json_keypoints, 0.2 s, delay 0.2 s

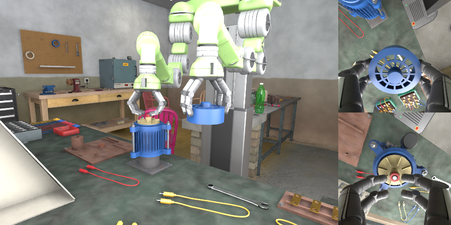R 539 7 197, 7 4 -100, -50 86 0, 27, tips 18 -21 130, 18 21 131, -18 21 130, -18 -21 130. L 522 238 247, 0 0 -100, -87 50 0, 94, tips 19 56 148, 18 -54 147, -18 -55 147, -18 57 146. Base. Camera 1076 573 356, -75 -64 -18, -65 76 1
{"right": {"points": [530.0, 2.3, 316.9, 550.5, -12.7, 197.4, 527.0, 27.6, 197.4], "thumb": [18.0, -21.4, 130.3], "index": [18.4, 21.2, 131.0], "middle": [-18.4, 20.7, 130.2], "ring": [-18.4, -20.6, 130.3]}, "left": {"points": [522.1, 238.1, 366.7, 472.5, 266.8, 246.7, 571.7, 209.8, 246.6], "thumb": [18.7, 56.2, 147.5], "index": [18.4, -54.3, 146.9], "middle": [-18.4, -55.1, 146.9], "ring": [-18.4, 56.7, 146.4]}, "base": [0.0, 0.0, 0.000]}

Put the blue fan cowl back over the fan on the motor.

{"right": {"points": [528.9, -21.2, 351.6, 548.2, -36.8, 232.0, 526.2, 4.0, 232.1], "thumb": [18.0, -21.4, 129.9], "index": [18.4, 21.0, 131.1], "middle": [-18.4, 20.4, 130.1], "ring": [-18.4, -20.7, 130.3]}, "left": {"points": [522.6, 200.4, 374.6, 479.3, 225.4, 254.6, 565.7, 175.7, 254.5], "thumb": [17.5, 17.1, 143.5], "index": [23.4, 7.7, 130.9], "middle": [-13.4, 5.9, 131.4], "ring": [-13.4, -7.3, 130.4]}, "base": [0.2, 0.1, 0.000]}
